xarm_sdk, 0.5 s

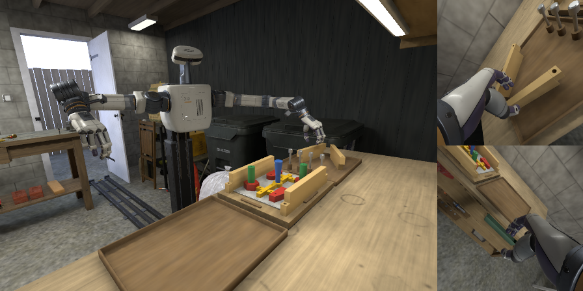R 470 -560 202, -1 0 -100, 94 34 -1, 38, tips 15 20 125, 24 73 125, 7 73 125, -10 40 66, -22 39 60. L 633 429 106, 0 17 -99, -100 3 0, 45, tips 15 -16 124, 24 -77 125, 6 -77 125, -10 -40 66, -22 -39 60. Base. Camera 1240 -648 384, -78 57 -24, 60 80 -4
right.set_servo_cartesian([469.6, -560.0, 202.4, -179.6, 0.0, 110.1])
right.set_gripper_position(339)
right.move_thumb(14.7, 20.0, 124.8)
right.move_index(24.1, 73.1, 125.3)
right.move_middle(6.9, 73.5, 125.3)
right.move_ring(-9.9, 39.9, 66.1)
right.move_little(-21.6, 39.1, 59.6)
left.set_servo_cartesian([633.0, 428.6, 106.2, 179.9, 9.8, -91.5])
left.set_gripper_position(400)
left.move_thumb(15.3, -16.5, 124.3)
left.move_index(23.9, -76.5, 125.2)
left.move_middle(6.2, -76.8, 124.9)
left.move_ring(-9.8, -40.2, 65.6)
left.move_little(-21.7, -38.7, 59.7)
base.move(0.0, 0.0, 0.0)

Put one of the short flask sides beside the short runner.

right.set_servo_cartesian([469.5, -560.2, 202.2, -179.6, 0.0, 110.1])
right.set_gripper_position(341)
right.move_thumb(14.8, 20.0, 124.8)
right.move_index(24.2, 73.7, 125.3)
right.move_middle(6.8, 73.4, 125.4)
right.move_ring(-9.9, 39.9, 65.9)
right.move_little(-21.2, 39.6, 59.2)
left.set_servo_cartesian([632.4, 427.8, 100.2, 180.0, 9.8, -91.5])
left.set_gripper_position(377)
left.move_thumb(15.3, -19.0, 124.3)
left.move_index(23.9, -74.0, 125.2)
left.move_middle(6.2, -74.7, 124.9)
left.move_ring(-9.8, -40.1, 65.3)
left.move_little(-21.5, -38.8, 59.7)
